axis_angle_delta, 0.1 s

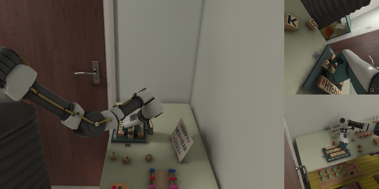R 470 -357 855, 38 21 -90, -47 88 0, 12, tips 15 28 124, 15 65 125, 7 45 63, -10 43 56, -22 42 51. Base. Camera -385 -855 1583, 79 41 -46, 47 -88 2

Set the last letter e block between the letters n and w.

position: 0.0 0.0 -0.3; rotation: -0.98 -0.18 -0.09 0.1; gripper: 0.0; thumb: 0.1 1.3 -0.4; index: 0.2 -1.3 -0.4; middle: 0.0 0.0 0.0; ring: 0.0 -0.1 0.0; little: 0.1 -0.1 0.1
base: 0.0 0.0 0.0
